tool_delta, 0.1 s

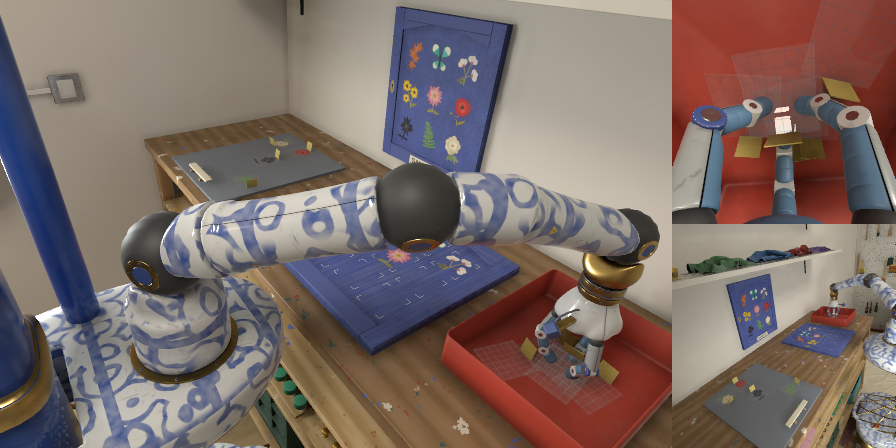R 402 564 492, 0 100 1, 1 -1 100, 26, tips 0 -21 146, 18 10 146, -18 11 146. Base. Camera 593, 2 53 85, 100 -3 0

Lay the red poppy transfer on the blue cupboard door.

R500500500500500500502t500500500i501501500m499500500 B500500500
